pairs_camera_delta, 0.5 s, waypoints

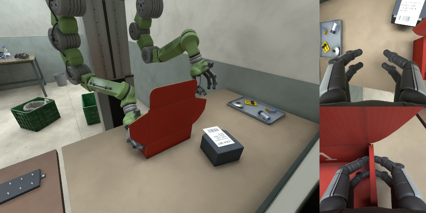R -70 163 602, 35 91 -24, -86 21 -47, 4, tips 19 -13 146, 18 8 146, -18 9 143, -18 -14 143. L 238 -85 746, 41 86 30, -81 49 -32, 48, tips 19 32 146, 18 -32 147, -18 -32 147, -18 32 147. Base. Camera 488, 1 -87 -50

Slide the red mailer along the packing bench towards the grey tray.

R: position x=+1 y=+0 z=+0 rotation rx=-0.1 ry=+0.0 rz=+0.1 grip=-4 thumb thumb_x=+0 thumb_y=+10 thumb_z=-4 index index_x=+0 index_y=-16 index_z=-7 middle middle_x=+0 middle_y=-4 middle_z=-1 ring ring_x=+0 ring_y=+3 ring_z=-1 | L: position x=+2 y=+0 z=+1 rotation rx=+0.0 ry=+0.0 rz=+0.1 grip=-1 thumb thumb_x=+0 thumb_y=+0 thumb_z=+0 index index_x=+0 index_y=+0 index_z=+0 middle middle_x=+0 middle_y=+0 middle_z=+0 ring ring_x=+0 ring_y=+0 ring_z=+0 | base forward=+1 left=+141 turn_left=-1.8
